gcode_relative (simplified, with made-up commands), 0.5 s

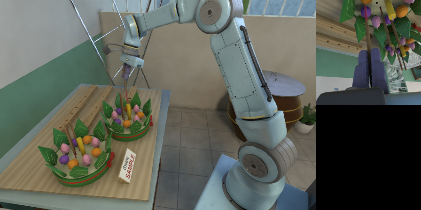R 618 -35 231, 8 35 -94, -97 25 1, 4. Base. Camera 121 448 547, 47 -68 -56, -82 -57 1

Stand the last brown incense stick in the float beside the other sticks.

G91 G1 X-16.8 Y31.0 Z-48.5 A1.0 B-1.0 C10.4 S0.0
